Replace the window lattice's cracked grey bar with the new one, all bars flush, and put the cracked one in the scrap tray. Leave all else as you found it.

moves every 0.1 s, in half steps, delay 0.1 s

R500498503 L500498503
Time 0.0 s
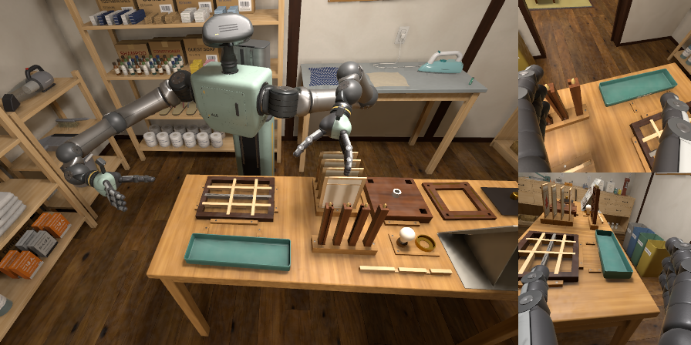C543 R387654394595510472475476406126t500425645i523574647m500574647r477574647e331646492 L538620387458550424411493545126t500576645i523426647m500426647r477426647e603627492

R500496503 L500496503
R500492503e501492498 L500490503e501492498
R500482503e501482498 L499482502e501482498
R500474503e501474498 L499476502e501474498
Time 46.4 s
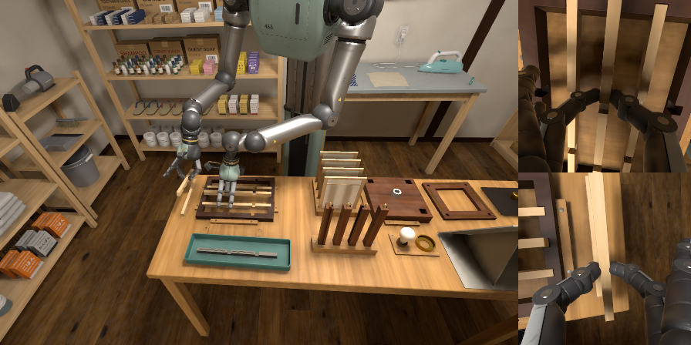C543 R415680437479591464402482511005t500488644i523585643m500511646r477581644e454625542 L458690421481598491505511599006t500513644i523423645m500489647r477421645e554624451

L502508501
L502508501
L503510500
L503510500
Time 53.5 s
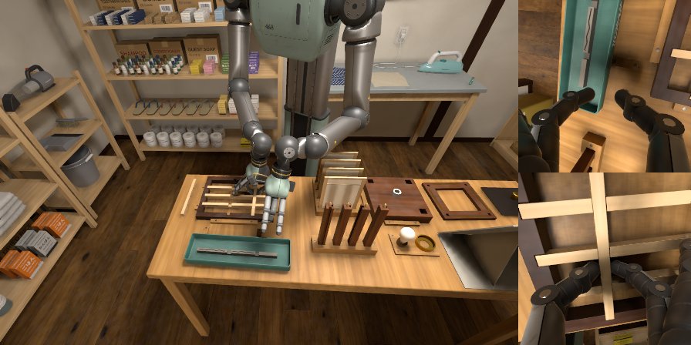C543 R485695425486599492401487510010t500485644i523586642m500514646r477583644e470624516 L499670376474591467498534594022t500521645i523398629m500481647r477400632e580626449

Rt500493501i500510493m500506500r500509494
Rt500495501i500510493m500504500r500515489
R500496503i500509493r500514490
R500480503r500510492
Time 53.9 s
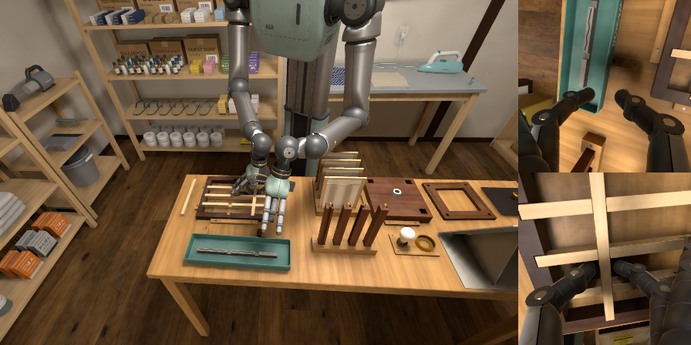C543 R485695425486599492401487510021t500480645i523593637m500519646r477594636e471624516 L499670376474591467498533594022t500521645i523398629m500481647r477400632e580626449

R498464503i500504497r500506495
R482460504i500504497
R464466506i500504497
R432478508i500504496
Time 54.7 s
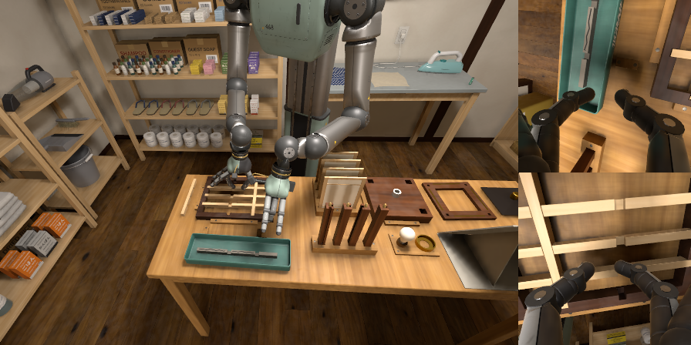C543 R461686427487599492401488510022t500479645i523602630m500519646r477602629e466625522 L499670376474591467498533594022t500521645i523398629m500481647r477400632e580626449

R372500513e468492494
R373498511
R375498512
R393502511
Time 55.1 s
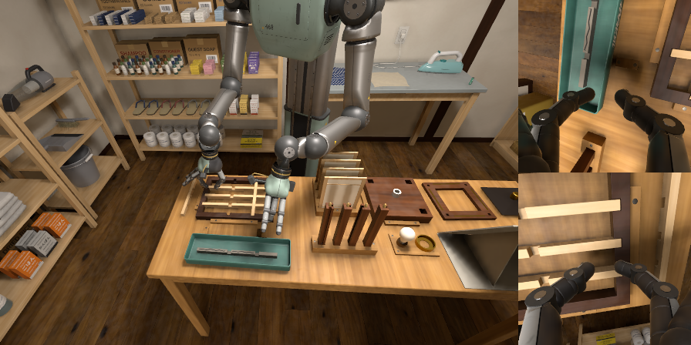C543 R433686430487599492401488510022t500479645i523602629m500519646r477602629e460624520 L499670376474591467498534594022t500521645i523398629m500481647r477400632e580626449

R411502510
R442506508
R468510506
R488506503
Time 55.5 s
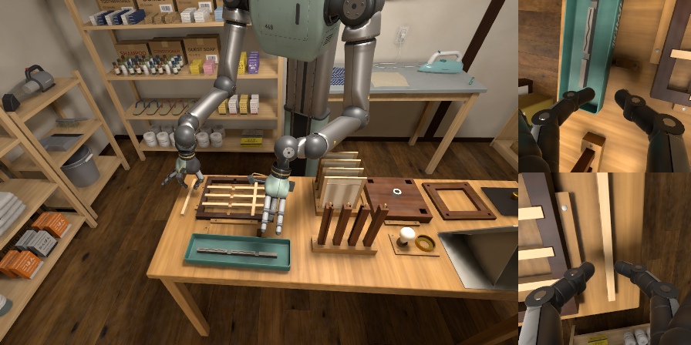C543 R416688431487599492401488510022t500479645i523602629m500519646r477602629e455622518 L499670376474591467498534594022t500521645i523398629m500481647r477400632e580626449

hold
R502498501500498500500
hold
hold
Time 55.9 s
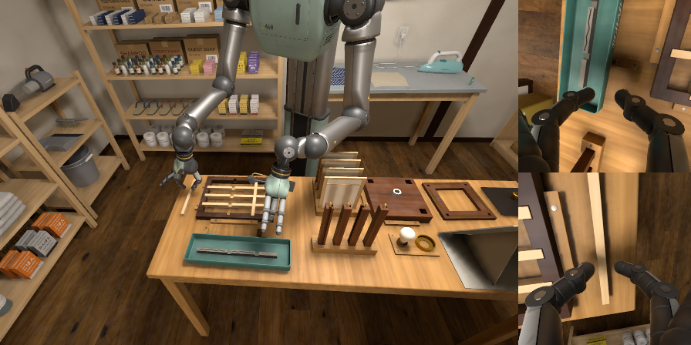C543 R416689431487599492401488509022t500479645i523602629m500519646r477602629e454622518 L499670376474591467498534594022t500521645i523398629m500481647r477400632e580626449

R500510503
R502522504
R502526504500502500500
R500522503
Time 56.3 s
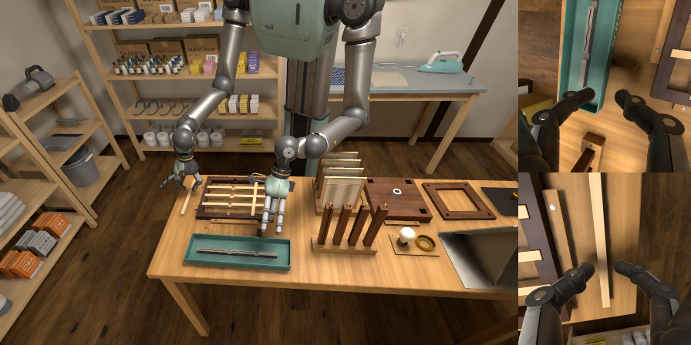C543 R416692431487599492401488509022t500479645i523602629m500519646r477602629e453621518 L499670376474591467498534594022t500521645i523398629m500481647r477400632e580626449

R502520501
R502518501
R502510501
hold
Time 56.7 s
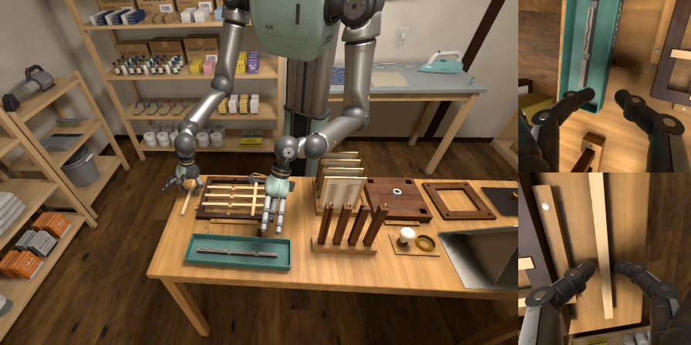C543 R416696431487599492401488510021t500480645i523602629m500519646r477602629e453621518 L499670376474591467498534594022t500521645i523398629m500481647r477400632e580626449

Rt500503500m500497500
Rt500505500m500496500 L499498502
Rm500496500
Rt500505500m500495500
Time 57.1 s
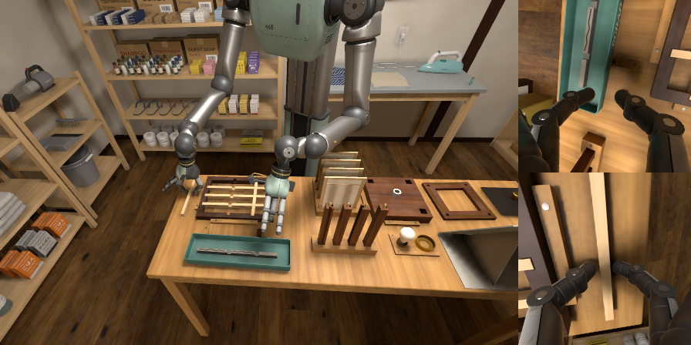C543 R416696431487599492401488510015t500483645i523602629m500515646r477602629e453621518 L498670376474591467498534594022t500521645i523398629m500481647r477400632e580626449

Rt500505500m500495500
Rm500495500
Rt500501500m500499500
Rt500509496i500498502m500485493r500499501
Rt500519490i500495504m500471483r500496504
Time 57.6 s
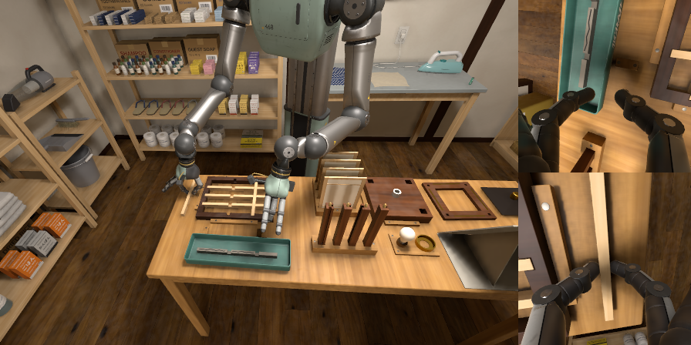C543 R416696431487599492401488510009t500486645i523602629m500513647r477602629e453621518 L498670376474591467498534594022t500521645i523398629m500481647r477400632e580626449

Rt500525486i500494505m500463476r500492506
Ri500494505r500493506
Ri500494505r500494505
Ri500493505r500493505
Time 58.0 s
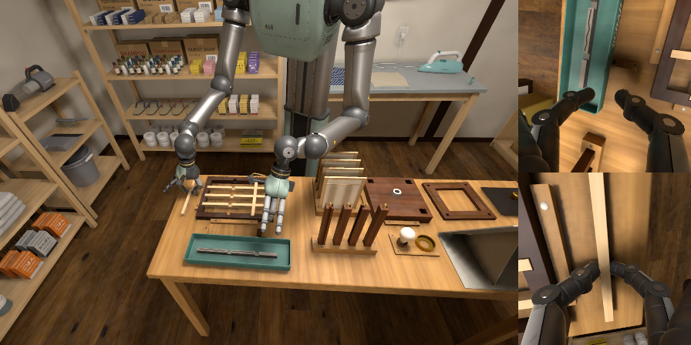C543 R416697431487599492401488510005t500488644i523596634m500511646r477596635e453621518 L498670376474591467498534594022t500521645i523398629m500481647r477400632e580626449

Ri500493504r500494504
Ri500493504
R500488503i500493504r500496503
R500472503i500493504r500495503
